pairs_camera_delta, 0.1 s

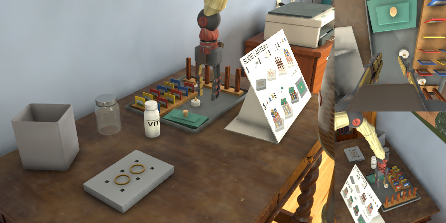R 155 -74 1369, 3 89 45, -81 -24 54, 52. Base. Camera 629, -3 -89 -45

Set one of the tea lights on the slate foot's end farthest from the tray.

position x=-9 y=-1 z=+5 rotation rx=-0.3 ry=-6.2 rz=-3.2 | base forward=+0 left=+0 turn_left=+0.0
